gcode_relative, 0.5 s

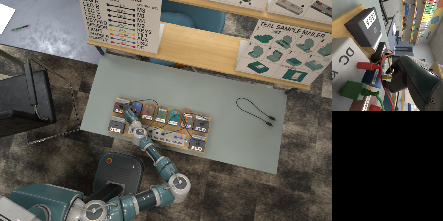R 533 -130 939, 71 -9 -70, 19 98 7, 9, tips 15 30 124, 15 64 125, 6 43 74, -10 40 66, -21 39 60. Base. Camera 375 -365 2155, 16 4 -99, 23 -97 -1

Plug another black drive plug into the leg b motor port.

G91 G1 X0.0 Y0.0 Z0.0 A0.0 B0.0 C0.0 S3.5
M100 (thumb) -0.2 -0.7 0.1
M100 (index) 0.3 -5.6 0.2
